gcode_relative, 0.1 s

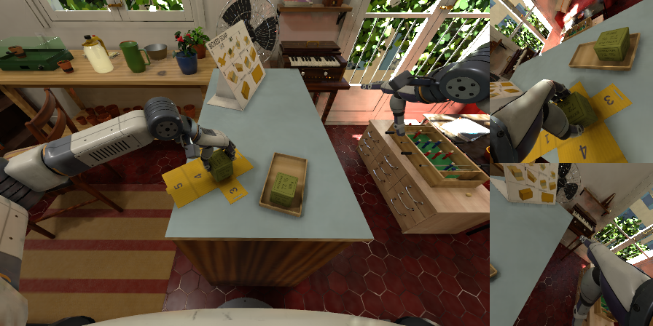R 567 -362 1042, 17 0 -99, 99 0 17, 96, tips -19 -24 108, 27 145 95, 4 153 102, -17 145 97, -39 125 83. L 507 79 913, 0 0 -100, -55 84 0, 57, tips 15 -10 125, 20 -82 125, 4 -82 125, -13 -82 122, -27 -81 109. Base. Head 0 49. Camera 129 0 1342, 66 0 -75, 0 -100 0

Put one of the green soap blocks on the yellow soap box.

T2 G91 G1 X-0.4 Y-0.4 Z-2.7 A0.0 B0.0 C0.0 S42.0
